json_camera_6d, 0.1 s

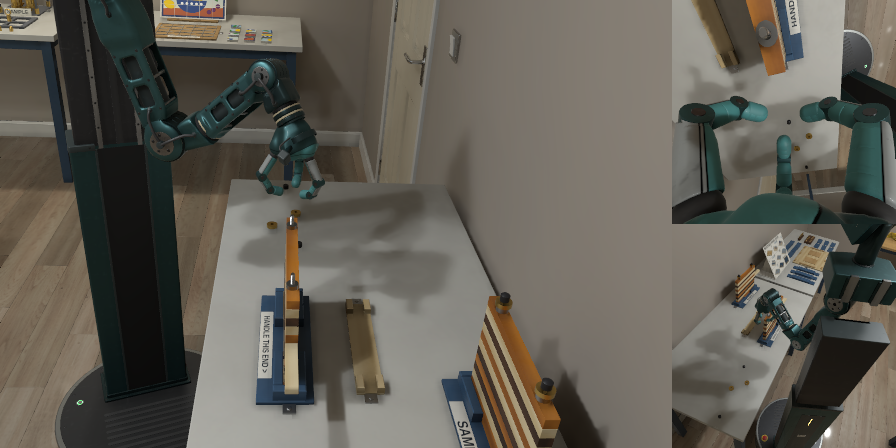R -89 -63 1331, -6 87 49, -78 -35 52, 41, tips 0 -29 136, 25 14 136, -25 14 136. Base. Camera 864, 6 -86 -50
{"arm": {"position": [-0.089, -0.063, 1.331], "rotation": [-0.626, 0.354, -0.695, -0.778, -0.349, 0.523], "gripper": 0.041, "thumb": [0.000, -0.029, 0.136], "index": [0.025, 0.014, 0.136], "middle": [-0.025, 0.014, 0.136]}, "base": [0.000, 0.000, 0.000]}

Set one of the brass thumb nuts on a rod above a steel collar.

{"arm": {"position": [-0.102, -0.067, 1.389], "rotation": [-0.512, 0.406, -0.757, -0.857, -0.300, 0.419], "gripper": 0.041, "thumb": [0.000, -0.029, 0.136], "index": [0.024, 0.015, 0.136], "middle": [-0.025, 0.014, 0.136]}, "base": [0.000, 0.000, 0.000]}
